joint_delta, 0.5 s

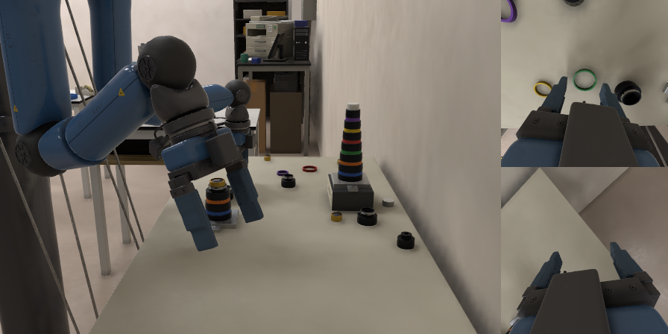R joints 30 -8 132 0 -100 0, 395 -399 207, 36 -21 -91, -50 -87 0, 94. L joints 26 -11 108 0 -97 -39, 337 339 37, 0 0 -100, -23 -97 0, 64. Torso joints 760. Base. Camera 468 -1015 480, -7 95 -30, 100 7 -1

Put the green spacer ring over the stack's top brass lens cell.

L499502459500540500500 B500500500
